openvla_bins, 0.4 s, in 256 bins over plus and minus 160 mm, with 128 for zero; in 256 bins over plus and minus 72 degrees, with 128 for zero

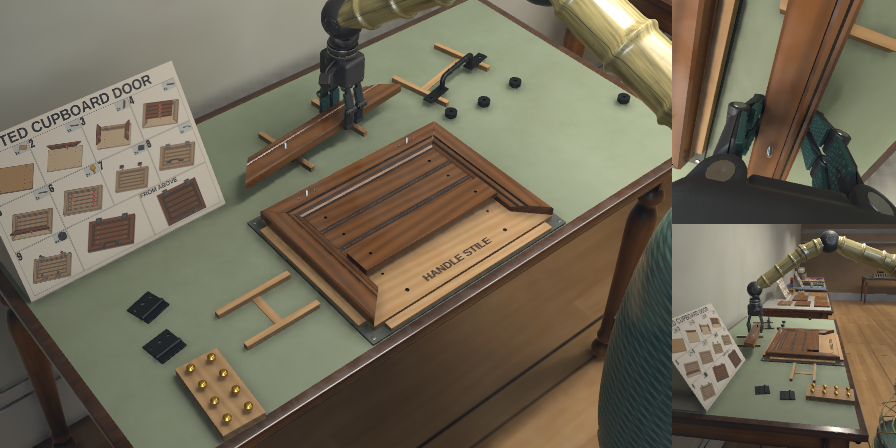R 12 -239 2092, -1 71 70, -71 -50 49, 58. Base. Camera 1361, 1 -71 -70

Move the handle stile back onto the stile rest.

127 135 136 128 128 128 105 128 128 128
